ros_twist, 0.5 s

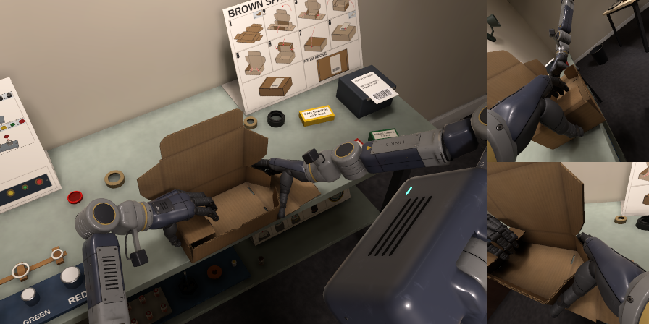R 544 -102 829, -6 74 -67, 100 7 0, 96, tips 13 -30 112, 21 127 109, 4 122 115, -12 120 114, -27 113 96. L 518 76 860, -1 -38 -92, 1 92 -38, 85, tips 16 7 124, 21 -93 125, 4 -93 125, -13 -94 122, -28 -95 107. Base. Camera -47 258 1758, 57 -31 -76, -50 -87 -2

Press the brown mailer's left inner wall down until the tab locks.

right_twist: {linear: {x: 0.000, y: 0.000, z: 0.000}, angular: {x: 0.00, y: 0.00, z: 0.00}}
right_gripper: {position: 0.096}
right_thumb: {thumb_x: 0.000, thumb_y: 0.000, thumb_z: 0.000}
right_index: {index_x: 0.000, index_y: 0.000, index_z: 0.000}
right_middle: {middle_x: 0.001, middle_y: -0.001, middle_z: 0.002}
right_ring: {ring_x: 0.000, ring_y: 0.000, ring_z: 0.000}
right_little: {little_x: 0.000, little_y: 0.000, little_z: 0.000}
left_twist: {linear: {x: 0.003, y: 0.006, z: 0.012}, angular: {x: -0.19, y: 0.00, z: 0.00}}
left_gripper: {position: 0.068}
left_thumb: {thumb_x: 0.000, thumb_y: -0.008, thumb_z: 0.001}
left_index: {index_x: 0.000, index_y: 0.000, index_z: 0.000}
left_middle: {middle_x: 0.000, middle_y: 0.000, middle_z: 0.000}
left_ring: {ring_x: 0.000, ring_y: 0.000, ring_z: 0.000}
left_little: {little_x: 0.000, little_y: 0.000, little_z: 0.000}
cmd_vel: {linear: {x: 0.000, y: 0.000}, angular: {z: 0.000}}
